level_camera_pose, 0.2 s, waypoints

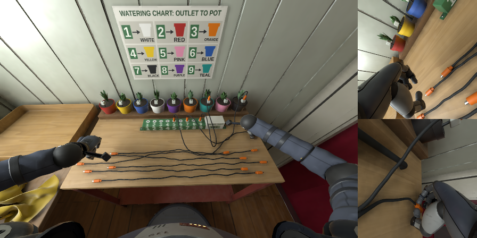R 445 593 405, 41 88 -23, 53 -2 85, 2, tips 17 34 106, 19 59 108, 7 44 73, -10 40 66, -21 39 59. L -405 538 272, -36 93 1, 3 2 -100, 10, tips 18 -29 107, 18 -64 108, 6 -43 74, -10 -40 66, -22 -39 60. Base. Head 0 48. Camera 592, 0 74 67, 100 0 0
R611648351541588477553498585002t500500500i500500500m500500500r500500500l500500500 L399634318464593501503502400010t500500500i500500500m500500500r500500500l500500500 B500500500 E500500

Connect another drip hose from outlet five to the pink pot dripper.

R611648351541588476552499585001t502509495i502491495m500500498r500500497l500500498 Lt502501500i501500500m500500499
